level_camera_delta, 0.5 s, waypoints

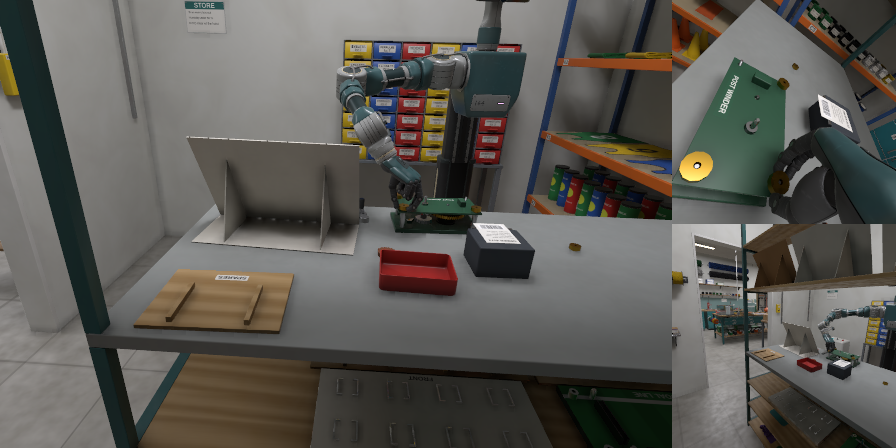R 195 375 1029, -2 100 0, 94 2 -35, 21, tips 14 29 124, 24 65 125, 6 65 126, -11 43 56, -22 42 51. Base. Camera 455, 1 39 92, 100 -2 0

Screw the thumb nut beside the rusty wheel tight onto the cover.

R500500500498529498484t505514496i499492498m500492497r501499501l501499501 B500500500
